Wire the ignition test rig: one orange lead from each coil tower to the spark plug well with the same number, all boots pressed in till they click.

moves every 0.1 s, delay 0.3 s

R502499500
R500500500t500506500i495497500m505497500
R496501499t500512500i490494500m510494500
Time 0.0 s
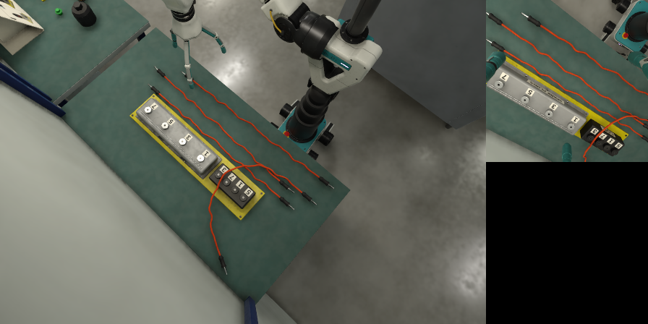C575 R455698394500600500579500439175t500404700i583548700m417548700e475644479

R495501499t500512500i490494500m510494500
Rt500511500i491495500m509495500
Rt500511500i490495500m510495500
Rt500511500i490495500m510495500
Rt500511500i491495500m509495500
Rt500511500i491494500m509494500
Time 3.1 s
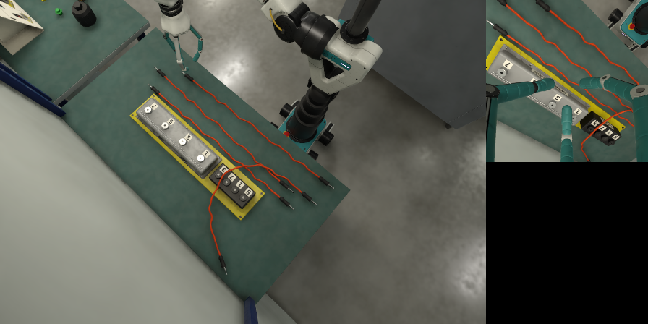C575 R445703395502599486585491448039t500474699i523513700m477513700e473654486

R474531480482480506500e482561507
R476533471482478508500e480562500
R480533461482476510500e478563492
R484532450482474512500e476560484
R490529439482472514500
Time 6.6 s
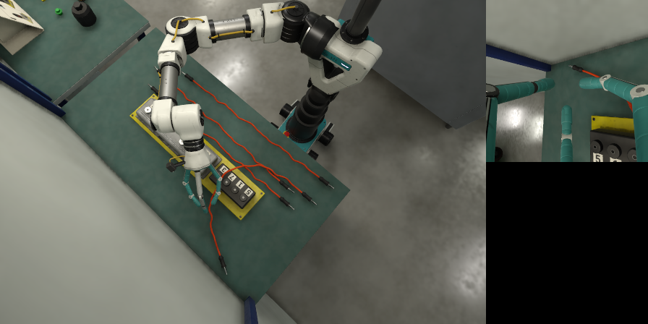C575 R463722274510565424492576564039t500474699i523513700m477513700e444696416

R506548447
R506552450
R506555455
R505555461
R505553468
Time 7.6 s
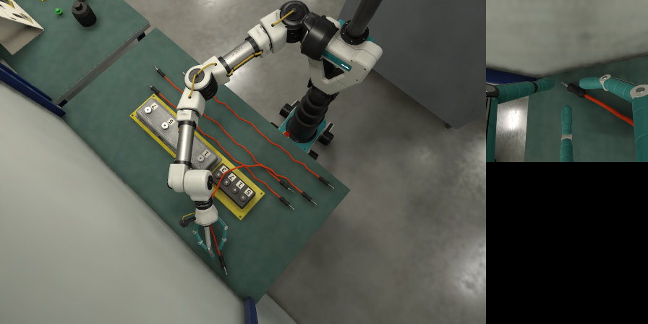C575 R466761237510565424492576564039t500474699i523513700m477513700e458714383

hold
hold
hold
hold
R506502495500499500500t500502499i498499499m502499499
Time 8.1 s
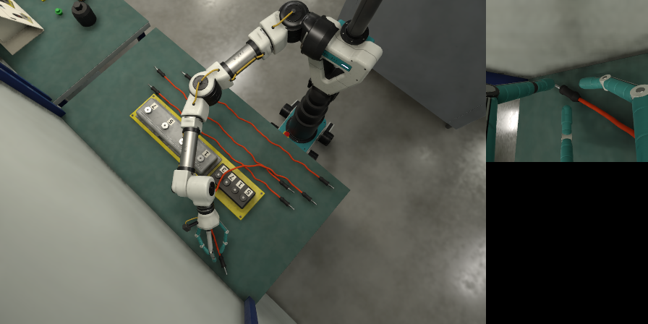C575 R467768235509564424492577564039t500474699i523513700m477513700e461719379

R511505489500498500500t500506499i492496498m508496498
R515512483500497500500t500501500i498499500m502499500
R517516480500497501500t500504499i495497499m505497499
R515519482500497501500t500498501i503501501m497501501
R512520486t500501501i499500501m501500501
R508519492t500500501i499499500m501499500
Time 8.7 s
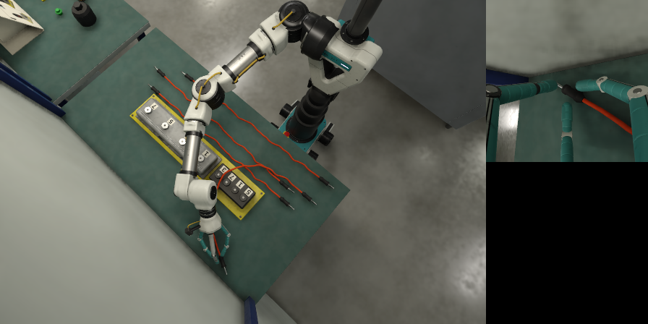C575 R470771231511564424491576564030t500478699i518511699m482511699e464721376

R505517496t500506498i492495498m508495498
R503512499500500500500t500504500i497498500m503498500
R502508500t500503500i498499500m502499500
R502506501t500504499i494498498m506498498
R502503500t500507497i490496496m509495496
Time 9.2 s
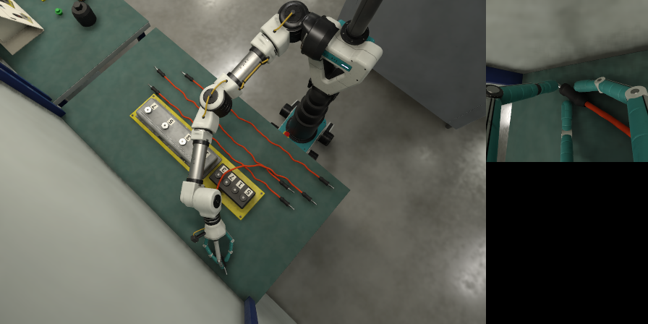C575 R473779226513564425489576564021t500481698i514507698m486508698e470725371

Rm509496497
Rt500506499i489497498m510496498
Rm510497498
Ri489497497
Rm510497497
hold
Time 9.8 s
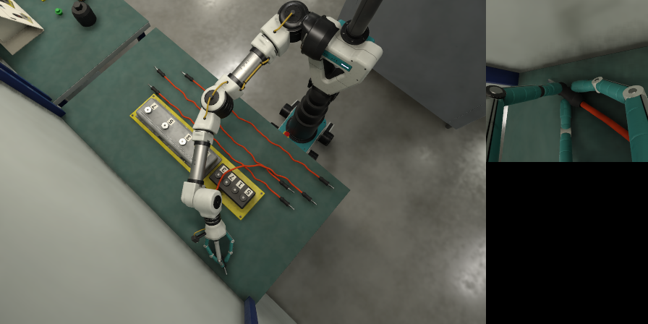C575 R473781226513565425489576564016t500486698i513505698m487505698e471727370

R502499500
R502498500
R502497500
R502496501
hold
R501495501m511497497
R501492501
R502487500t500503499m512497496
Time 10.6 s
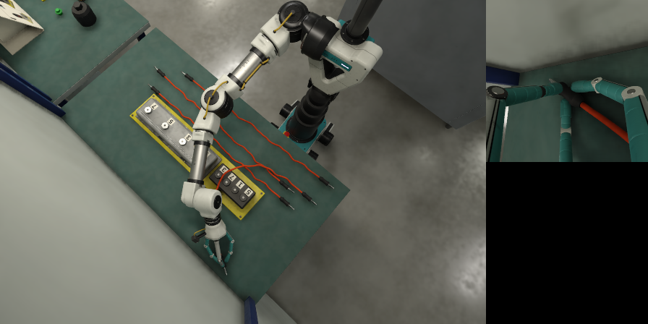C575 R473780226513565425489576564015t500487698i513505698m487506698e471726370

R502482500
R502482501i489497497
hold
R501492501i488497496
hold
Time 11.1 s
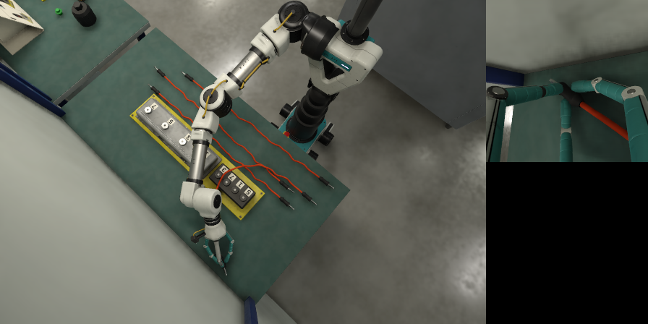C575 R473776226513565425489576564015t500487698i513505698m487506698e470725370

hold
Ri488497496
R502497501t500505499i485496495m515495495
R501489504501501498500t500512495i476491490m524490490
R501478507502503496500t500516494i471488487m528487487
R500465513503505492500m529487487
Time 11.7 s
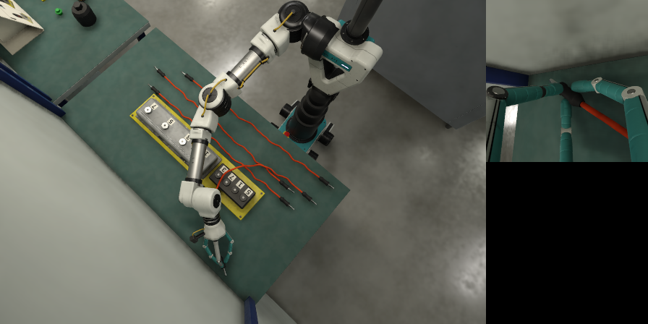C575 R473774226513565425489576564015t500487698i513506698m487506698e470723370

R499454518504507490500t500513495i471488487m529487486
R498445524505510487500
R498439528506511485500e478464521
R498437534507513483500i471489487e478463523
R498437538507514482500i470489487m529488487
